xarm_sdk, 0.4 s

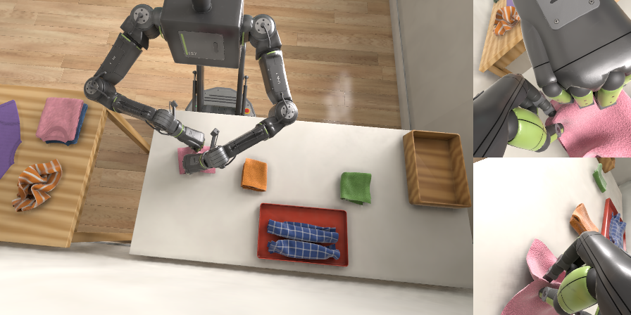R 431 -7 62, 23 -2 -97, -5 100 -3, 2, tips 14 29 124, 18 46 124, 7 45 63, -10 42 56, -22 42 51. L 512 -2 62, -1 -3 -100, -6 100 -3, 0, tips 16 -38 124, 16 -57 125, 7 -45 63, -10 -43 56, -22 -42 51. Base. Camera 782 202 1125, -29 -3 -96, -11 99 0
right.set_servo_cartesian([431.1, -6.8, 62.2, -178.0, 13.2, -176.4])
right.set_gripper_position(17)
right.move_thumb(14.0, 28.6, 124.2)
right.move_index(17.6, 46.2, 124.0)
right.move_middle(6.6, 44.9, 62.5)
right.move_ring(-10.4, 42.4, 55.9)
right.move_little(-21.9, 41.8, 51.1)
left.set_servo_cartesian([511.6, -1.9, 61.7, -178.2, -0.5, -176.7])
left.set_gripper_position(0)
left.move_thumb(15.6, -37.5, 123.7)
left.move_index(16.2, -56.9, 125.1)
left.move_middle(6.8, -45.1, 62.9)
left.move_ring(-10.0, -42.8, 56.0)
left.move_little(-21.8, -41.9, 51.2)
base.move(0.0, 0.0, 0.0)

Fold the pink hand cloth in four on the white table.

right.set_servo_cartesian([431.4, -32.4, 93.6, -172.7, 12.7, -174.9])
right.set_gripper_position(0)
right.move_thumb(18.8, 62.5, 110.0)
right.move_index(23.5, 17.4, 106.3)
right.move_middle(6.6, 44.9, 62.9)
right.move_ring(-10.7, 42.5, 55.8)
right.move_little(-21.4, 41.8, 51.1)
left.set_servo_cartesian([513.0, -28.0, 92.9, -172.8, -0.5, -176.8])
left.move_thumb(18.5, -67.5, 109.7)
left.move_index(22.2, -26.0, 109.2)
left.move_middle(6.7, -44.6, 63.2)
left.move_ring(-10.0, -42.5, 55.9)
left.move_little(-21.3, -41.1, 51.4)
base.move(0.0, 0.2, 0.0)
